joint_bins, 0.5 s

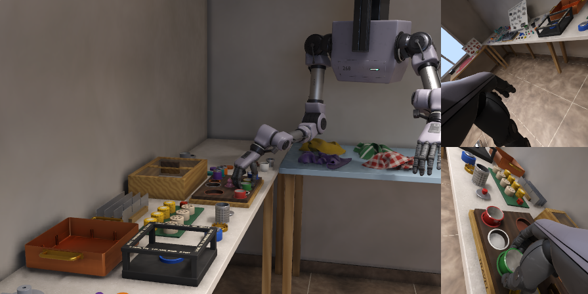R joints 6 -4 83 -24 -57 33, 514 -285 47, 0 0 -100, 89 -45 0, 40, tips 14 18 125, 23 73 126, 5 73 126, -12 43 55, -28 41 51. L joints 25 25 92 25 -80 1, 592 425 246, 0 0 -100, -100 0 0, 96, tips 15 12 123, 26 -105 124, 5 -106 125, -16 -106 122, -40 -102 103. Torso joints 612. Base. Camera 2218 862 628, -78 -59 -20, -60 80 0

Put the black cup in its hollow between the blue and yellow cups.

123 128 157 133 106 118 162 129 121 128 129 137 128 128 138 128 128 127 132 128 127 131 128 128 128 128 128 128 255 128 128 128 128 128 128 128 128 128 128 128 128 128 128 128 128 128 128 128
